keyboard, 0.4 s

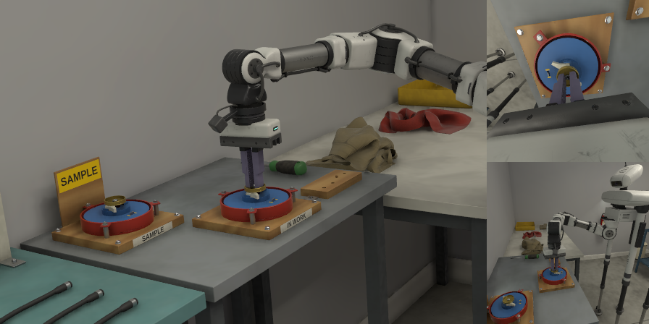R -18 448 1516, 0 100 0, -87 0 50, 9. Base. Camera 526, -2 26 97, 100 9 0

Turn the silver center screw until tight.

> d1 e51 x2
